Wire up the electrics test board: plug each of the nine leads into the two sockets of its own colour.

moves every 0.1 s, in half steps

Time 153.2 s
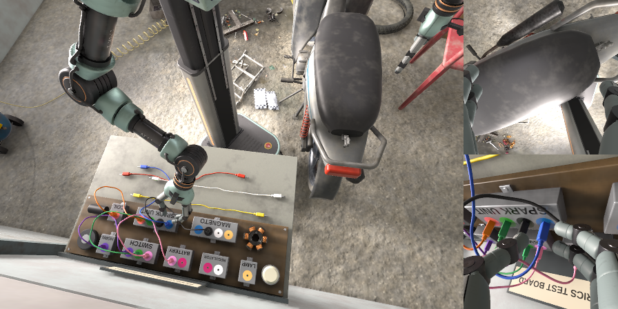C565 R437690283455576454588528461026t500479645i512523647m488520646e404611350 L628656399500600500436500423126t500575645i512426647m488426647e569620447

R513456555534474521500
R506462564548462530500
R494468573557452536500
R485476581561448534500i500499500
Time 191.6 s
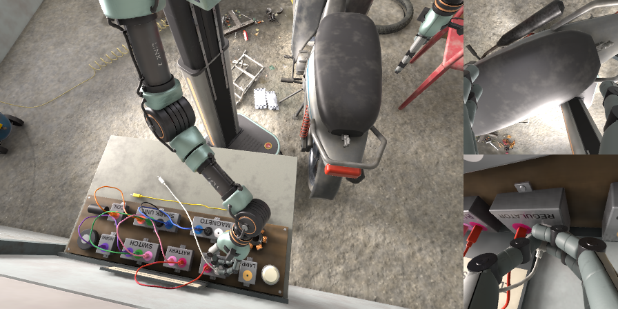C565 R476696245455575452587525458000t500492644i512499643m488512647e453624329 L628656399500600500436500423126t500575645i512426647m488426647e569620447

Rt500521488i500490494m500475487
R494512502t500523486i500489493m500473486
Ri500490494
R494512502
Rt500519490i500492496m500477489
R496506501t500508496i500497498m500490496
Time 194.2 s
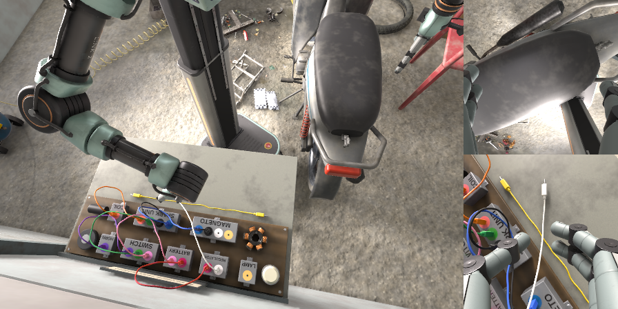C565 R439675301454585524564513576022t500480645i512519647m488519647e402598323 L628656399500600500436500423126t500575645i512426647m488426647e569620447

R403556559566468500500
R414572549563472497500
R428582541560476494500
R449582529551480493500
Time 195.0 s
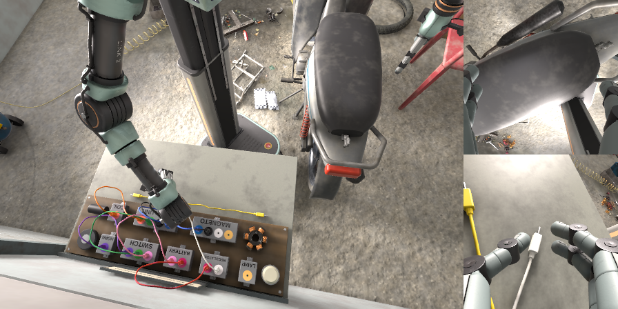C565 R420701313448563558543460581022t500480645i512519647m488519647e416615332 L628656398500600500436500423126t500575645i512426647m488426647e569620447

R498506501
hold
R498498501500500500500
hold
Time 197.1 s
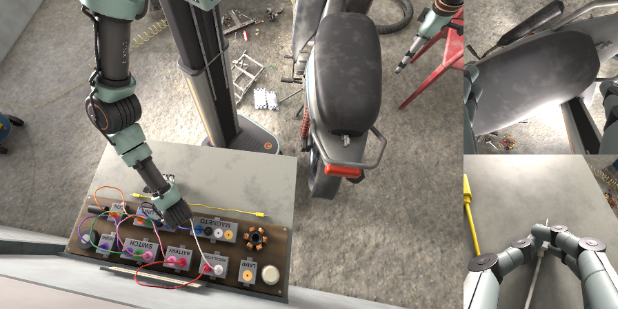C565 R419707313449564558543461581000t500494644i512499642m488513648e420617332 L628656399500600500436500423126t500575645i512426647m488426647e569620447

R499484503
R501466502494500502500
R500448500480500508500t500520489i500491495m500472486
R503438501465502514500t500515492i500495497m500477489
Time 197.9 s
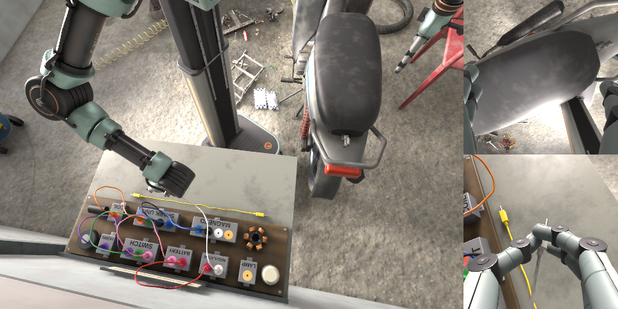C565 R424682310443578524549509587000t500493645i512500643m488512648e399601333 L627656399500600500436500423126t500575645i512426647m488426647e569620447

R560412468436518495500t500516492i500494497m500477489
R575428460437522488500t500519489i500492495m500475487
R588448451438528484500t500521488i500490494m500473486
R597468445438534479500t500523486i500488493m500471484
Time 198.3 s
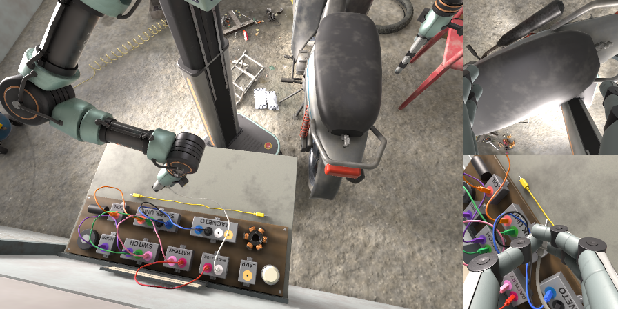C565 R441669299452587494565540565000t500494644i512499642m488512648e396593325 L628656398500600500436500423126t500575645i512426647m488426647e569620447

R601486441439540477500
R600500442443544475500t500520488i500491495m500472485
R599514440442548473500t500523486i500490494m500470484
R593526442443550475500
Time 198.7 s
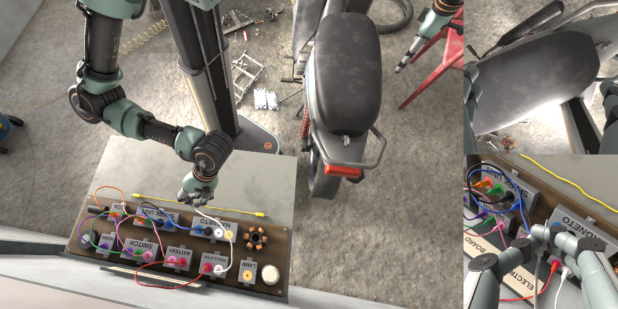C565 R462670286462588471587545521000t500494644i512498642m488512648e411614338 L628656399500600500436500423126t500575645i512426647m488426647e569620447

R585542443444554479500t500522487
R573558446447556480500
R553566454453550484500
R527564466461540489500
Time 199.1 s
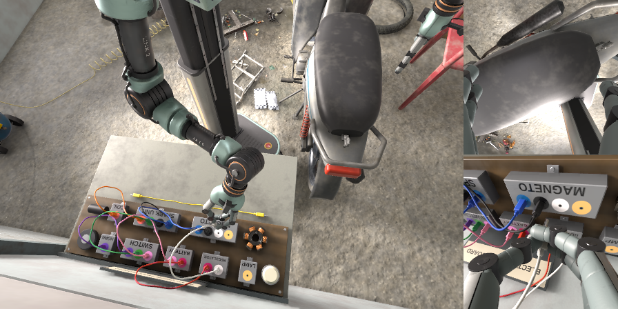C565 R476681274458580456590532472000t500494644i512498642m488512648e436627349 L628656399500600500436500423126t500575645i512426647m488426647e569620447

R507554480472528494500
R496542489483516496500
R493524494493506498500
Rt500517492i500494497m500474487
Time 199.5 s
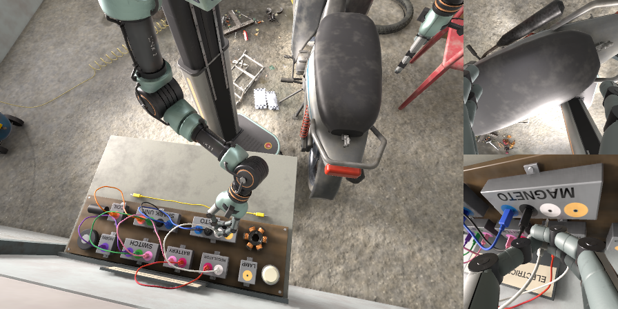C565 R476688272455576453587527459000t500494644i512498642m488512648e442628350 L628656399500600500436500423126t500575645i512426647m488426647e569620447

R498502501t500511495i500498499m500478490
Rt500507497i500501500m500481491
Rt500508496
hold
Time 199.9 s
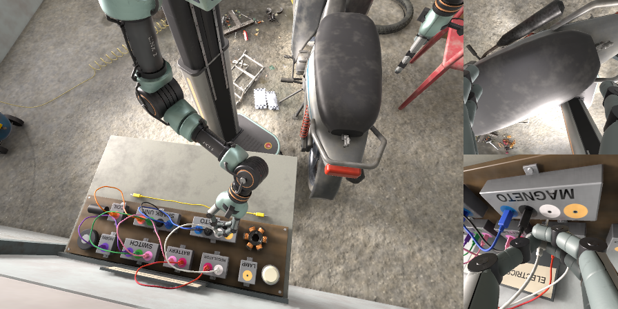C565 R476689272455576453587527459000t500492645i512500643m488512648e442628350 L628656399500600500436500423126t500575645i512426647m488426647e569620447

hold
hold
hold
R499500503
R501504502
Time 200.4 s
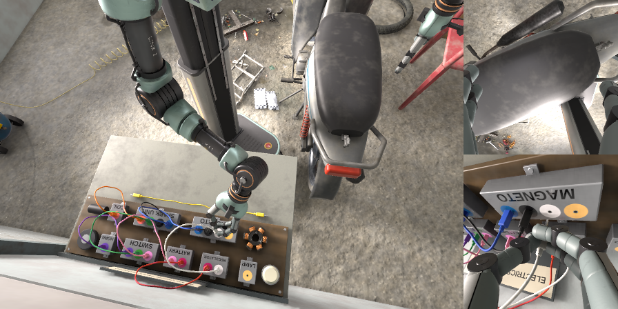C565 R475689272455576453587527459000t500492645i512500642m488512648e442628350 L628656399500600500436500423126t500575645i512426647m488426647e569620447

R501508502
R498508501
R498510501
R498510501
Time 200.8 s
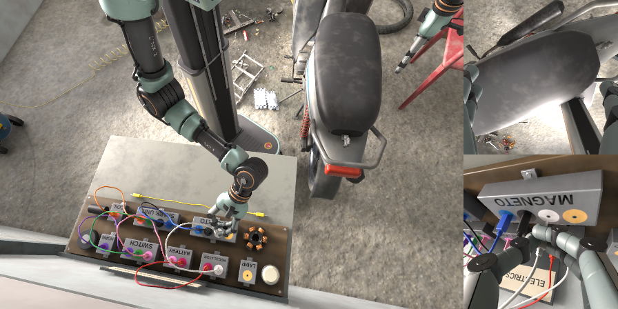C565 R476691272455576453587527459000t500492645i512500642m488512648e443629350 L628656399500600500436500423126t500575645i512426647m488426647e569620447

R498508501
R498508501
R498508501
R499510503
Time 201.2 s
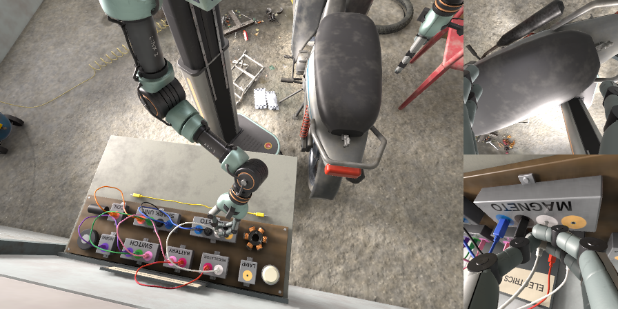C565 R476693272455576453587527459000t500492645i512500642m488512648e444629350 L628656399500600500436500423126t500575645i512426647m488426647e569620447

R497510503
R496510501
R496510500t500511495i500498499
R496512501t500514493i500496498m500479490
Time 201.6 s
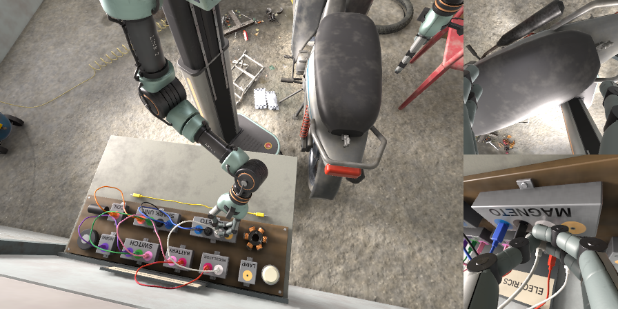C565 R476695272455576453587527459000t500492645i512500642m488511647e444629350 L628656399500600500436500423126t500575645i512426647m488426647e569620447

R494514502t500517492i500494497m500477489
R494514502t500520490i500492496m500475487
R494514502t500522488i500491495m500473486
Rt500524486i500490494m500471484
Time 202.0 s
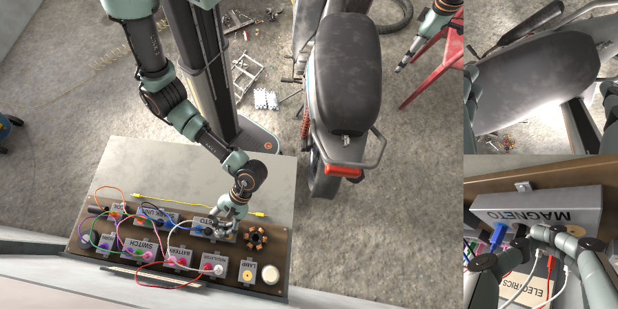C565 R476696272455575452587526459000t500492644i512497642m488511647e445629350 L628656399500600500436500423126t500575645i512426647m488426647e569620447

hold
hold
R496506501t500512495i500495498m500485494
R499500503t500500501i500500501m500500501
R498500501t500498500i500502500m500501500
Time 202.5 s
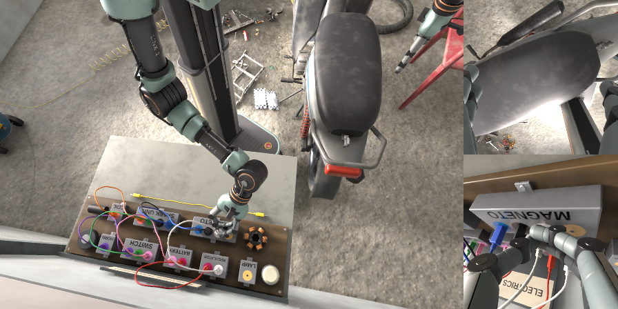C565 R476695272455575452587527459000t500491645i512497642m488512648e445629350 L628656399500600500436500423126t500575645i512426647m488426647e569620447

R498498501t500498500i500503500m500502500
R499496503t500497499i500504499m500503499
R502490506t500492500i500512502m500507499
R508478514t500486500i500519504m500512499
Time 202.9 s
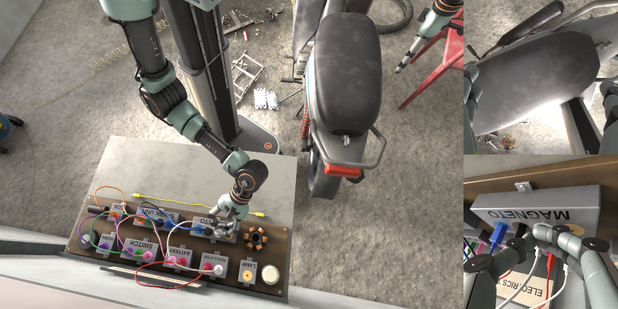C565 R476695272455576453587527459004t500487645i512502642m488515647e445629350 L628656399500600500436500423126t500575645i512426647m488426647e569620447

R512464525502500499500t500489500i500519504m500508499
R506446543510488505500i500514503
R495434558521474511500
R467430575537458522500i500504501
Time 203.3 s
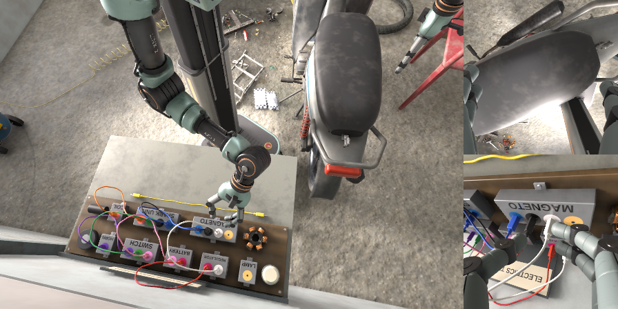C565 R478686278456577454589531466028t500477645i512520646m488523646e441629357 L628656399500600500436500423126t500575645i512426647m488426647e569620447

R440432583548444530500t500499501
R416444582553436537500
R401458575553434542500i500501500
R392474564554436543500
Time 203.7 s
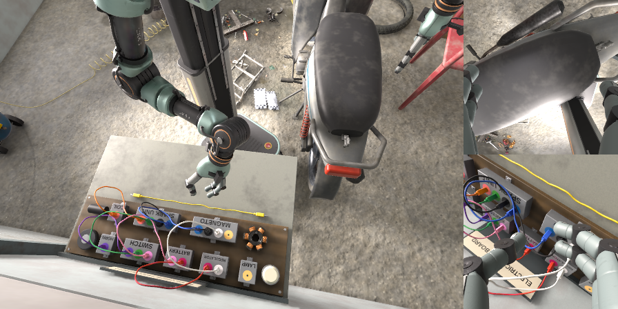C565 R462673298454581464580555525030t500475646i512522646m488523646e423623364 L628656399500600500436500423126t500575645i512426647m488426647e569620447

R384484554554438543500
R379496541555440543500
R374508530557444542500
R371518516561446536500
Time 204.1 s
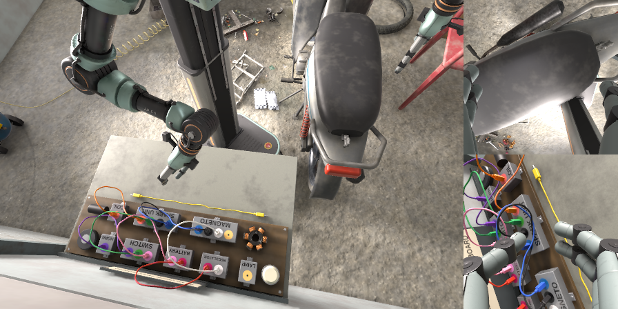C565 R440671307445579473545556570030t500475646i512523646m488523646e401609357 L628656399500600500436500423126t500575645i512426647m488426647e569620447

R368530504566448530500
R375542493569454522500
R383556488570458514500
R397568482571462500500
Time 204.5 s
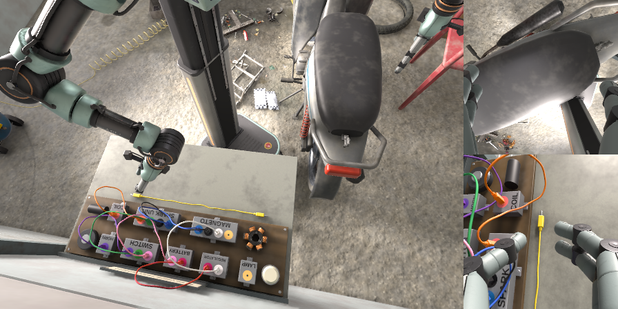C565 R411681307436577491501513599031t500475646i512523646m488523646e388589336 L628656398500600500436500423126t500575645i512426647m488426647e569620447

R416574483567468489500
R444568488554476483500
R469556493538484483500
R488542496523490487500
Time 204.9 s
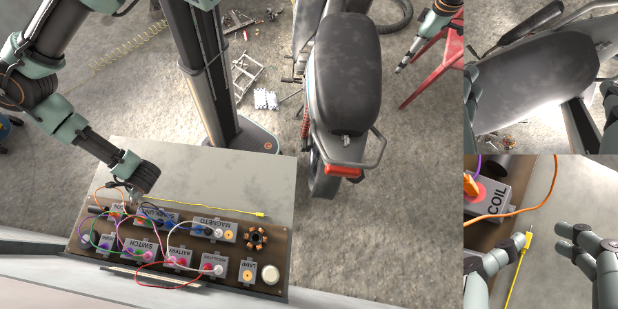C565 R398694304443581510483477596031t500475646i512523646m488523646e390587331 L628656398500600500436500423126t500575645i512426647m488426647e569620447

R496530501512494491500
R499516503
hold
hold
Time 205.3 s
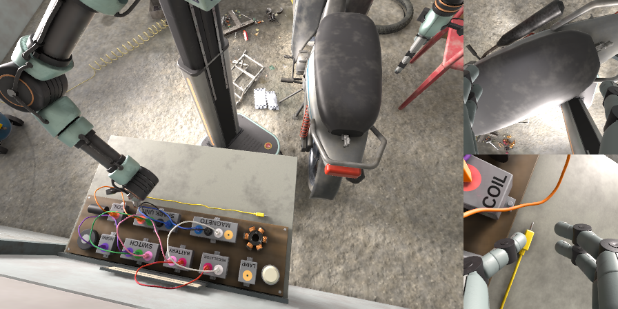C565 R397699304447583514478470593031t500475646i512523646m488523646e391591332 L628656399500600500436500423126t500575645i512426647m488426647e569620447

hold
hold
R499510503
R499520503499500498500
R501520502
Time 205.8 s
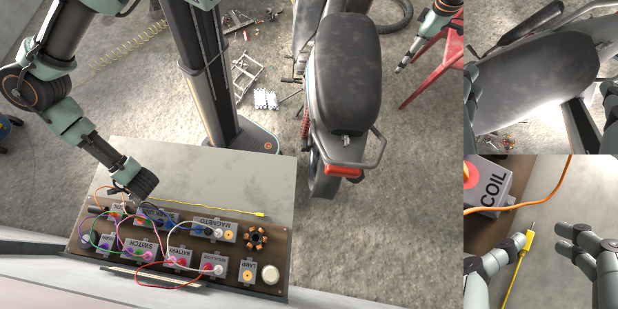C565 R397701304447583514479470593031t500475646i512523646m488523646e392593334 L628656399500600500436500423126t500575645i512426647m488426647e569620447

R501516502
R500508506
R499502509
R501498514
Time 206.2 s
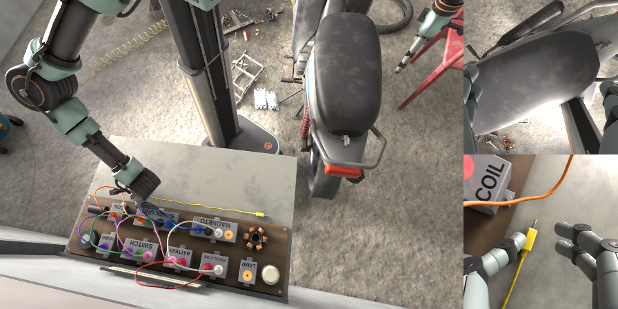C565 R397704305447584514478471593031t500475646i512523646m488523646e393595336 L628656399500600500436500423126t500575645i512426647m488426647e569620447

R503500518
R502500521
R502498523t500501499
R502498523
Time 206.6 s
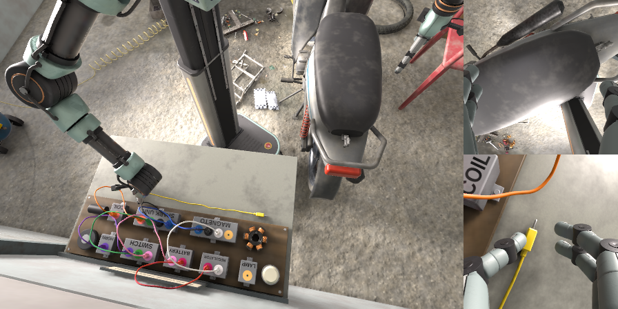C565 R398704308447584514478471593030t500476646i512523646m488523646e392595338 L628656399500600500436500423126t500575645i512426647m488426647e569620447

R502498521
R502500521
R501498519
R501494513
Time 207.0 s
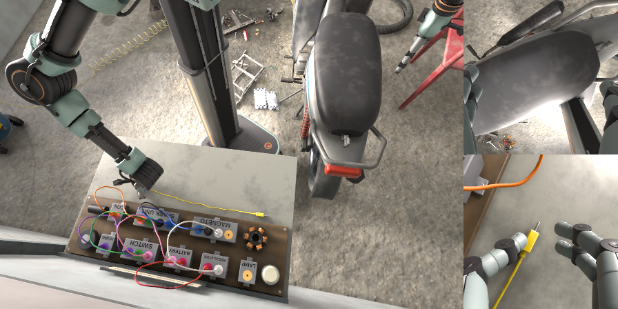C565 R399704312447584514478471593030t500476645i512523646m488523646e391595340 L628656399500600500436500423126t500575645i512426647m488426647e569620447

R500490504t500499500
R500488500502500506500
R501488497503500512500
R506490493504500520500
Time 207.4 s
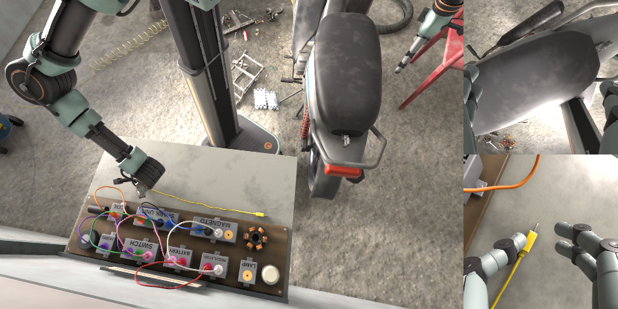C565 R399702312444582515479469593030t500476645i512523646m488523646e392596340 L628656399500600500436500423126t500575645i512426647m488426647e569620447

R508490488505500528500
R510498487505502528500
R509506490504500526500
R506510493502500521500
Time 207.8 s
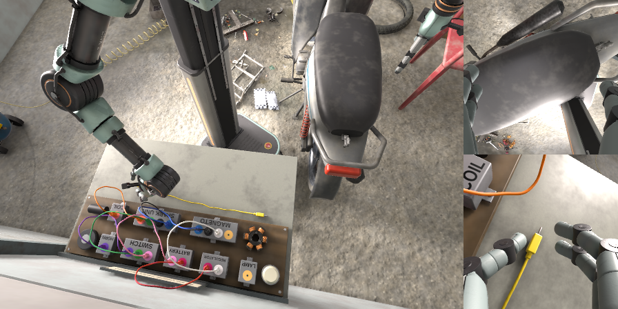C565 R400701310431570518486463592030t500476645i512523646m488523646e401608343 L628656399500600500436500423126t500575645i512426647m488426647e569620447

R504508499501500513500
R501504502500500506500
hold
hold
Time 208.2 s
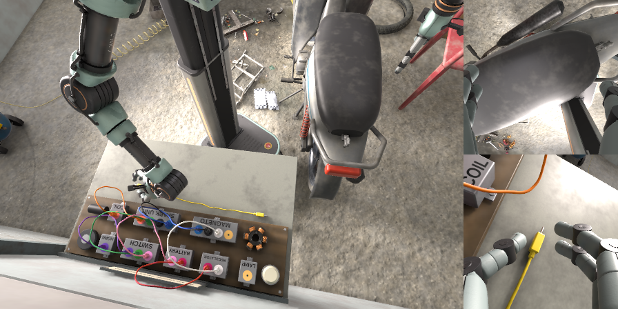C565 R401702309425564519489461591030t500475645i512523646m488523646e406612344 L628656399500600500436500423126t500575645i512426647m488426647e569620447

hold
R499504498500510500500t500504500i500495500m500496500
R499510496500520500500
R499510496499520498500
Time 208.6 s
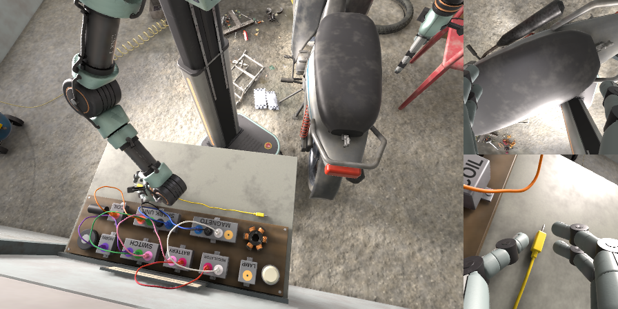C565 R401704309427564525497461592024t500479645i512519646m488520646e408613342 L628656399500600500436500423126t500575645i512426647m488426647e569620447

R499510498499514498500t500504500i500495500m500496500
R500508500i500495500m500496500
R499508503t500503500m500496500
R499506503500500500500t500503500i500495500m500496500
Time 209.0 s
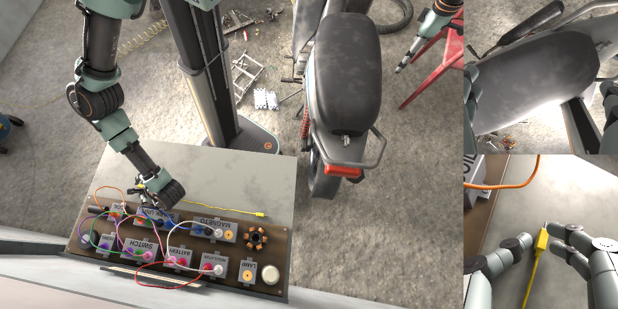C565 R401706309429564528501461592017t500482645i512515646m488517646e410613340 L628656398500600500436500423126t500575645i512426647m488426647e569620447

R501506502t500503501i500495500m500496500
R499506503t500503501i500495500m500496500
R499506503t500503501i500495500m500496500
Rt500503501i500495500m500496500
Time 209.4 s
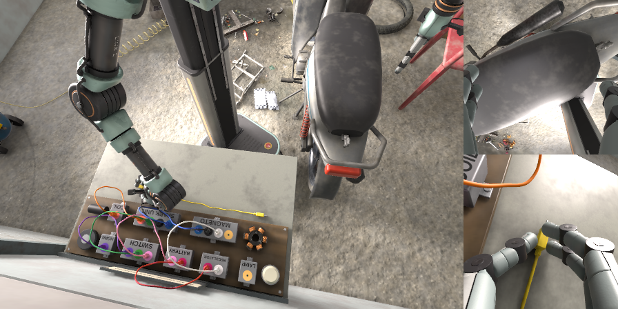C565 R401706308429564528501461592005t500488645i512509647m488513647e411614340 L628656399500600500436500423126t500575645i512426647m488426647e569620447

Rt500503501i500495500m500501500
Rt500503499i500497498m500496498
Rt500512493i500490494m500487494
Rt500521487i500483490m500478490
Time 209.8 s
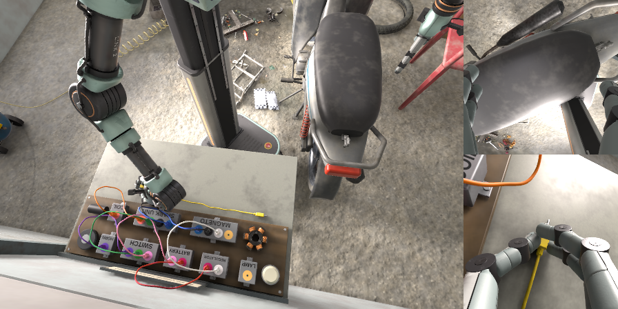C565 R401707309429564528501461592000t500491644i512503645m488513646e411614340 L628656399500600500436500423126t500575645i512426647m488426647e569620447

Rt500522486i500484491m500476489
Rt500520488
Rm500476488
R499496503
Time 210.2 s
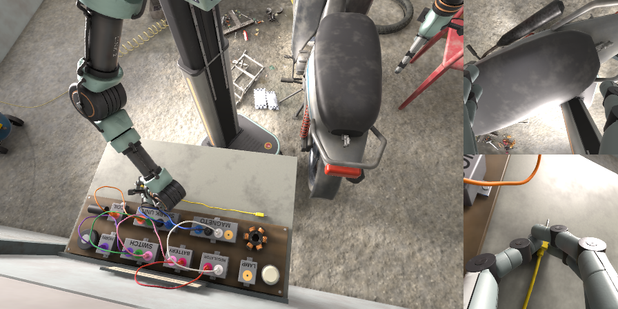C565 R401707309429564528501461592000t500493642i512498642m488513646e411614340 L628656399500600500436500423126t500575645i512426647m488426647e569620447

R501482504
R507462502493502498500t500518490i500490495m500477489
R523438499479510495500t500512494i500495497m500482492
R542422498464518490500t500506498i500499500m500486495
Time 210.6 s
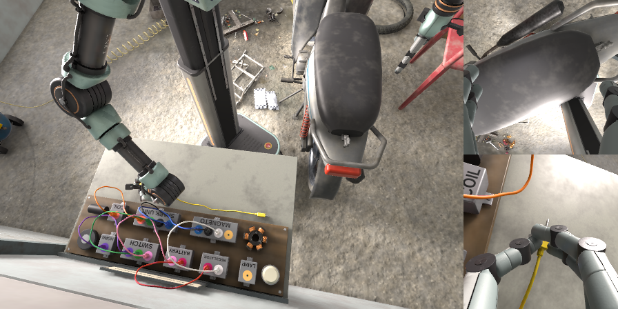C565 R405698308432569524504471596000t500493643i512499642m488513646e404609340 L628656399500600500436500423126t500575645i512426647m488426647e569620447

R570418498454526486500t500508497i500497499m500485494
R594420498447532484500t500512494i500495497m500483492
R611426493443538481500t500515492i500492496m500481492
R616440489444540479500t500518490i500490495m500479490
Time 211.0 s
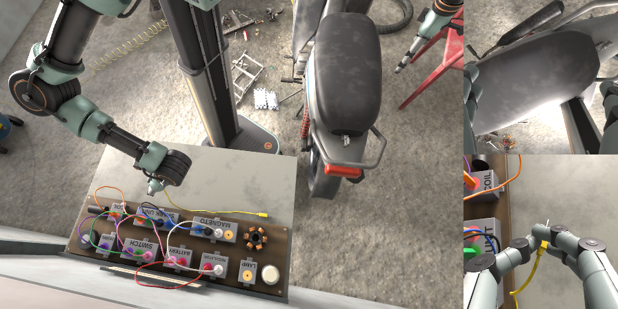C565 R425682307445583509526507596000t500492643i512499643m488512646e395596333 L628656399500600500436500423126t500575645i512426647m488426647e569620447

R623448484444544477500t500520489i500489494m500477489
R621456480446544476500t500521488i500489493m500476488
R619464475446544476500t500517491i500492495m500479490
R621470468446546476500t500511495i500497498m500483493
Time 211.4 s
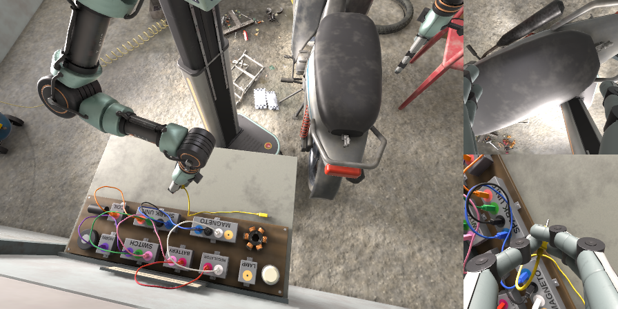C565 R451674301460591488558535574000t500493643i512498642m488512646e401605337 L628656399500600500436500423126t500575645i512426647m488426647e569620447

R619474458448546477500t500508497i500499500m500485494
R616478450451544478500t500511495i500496499m500483493
R611486437451544478500t500514492i500493496m500480491
R604494425453542480500t500517491i500491495m500479490
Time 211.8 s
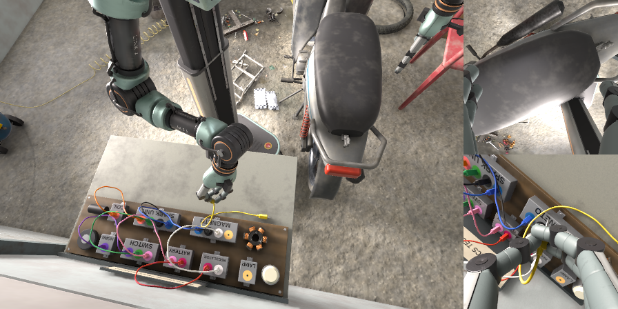C565 R473670290466589471580544540000t500492644i512498643m488512647e426624350 L628656399500600500436500423126t500575645i512426647m488426647e569620447

R591502413458540480500t500520489i500489494m500477489
R582508401458538480500t500522487i500488493m500475487
R568518394463536482500
R559528387466534483500m500474487
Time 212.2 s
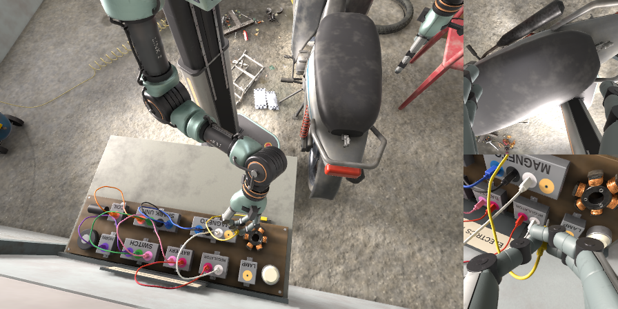C565 R491672270467583455592539503000t500493643i512497642m488512647e448629345 L628656399500600500436500423126t500575645i512426647m488426647e569620447

R544538388471530486500
R529548394476524488500
R511554412481518490500
R499554436488512492500
